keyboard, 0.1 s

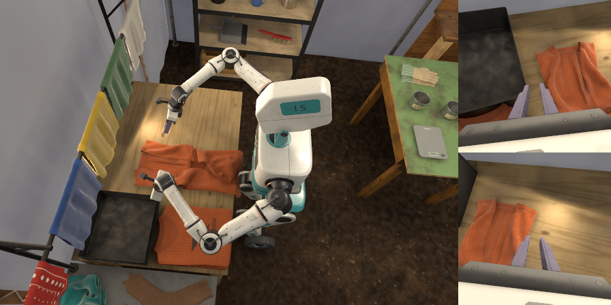R -253 1396 845, -33 93 -16, 0 17 98, 27. L -273 1396 501, -30 93 20, 20 -14 97, 27. Base. Camera 2304, 5 89 45, 100 -6 0

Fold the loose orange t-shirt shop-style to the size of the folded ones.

R> a10 f3 s6 i1 e1 j2 x3 L> a10 f3 w7 k1 q1 j1 x3
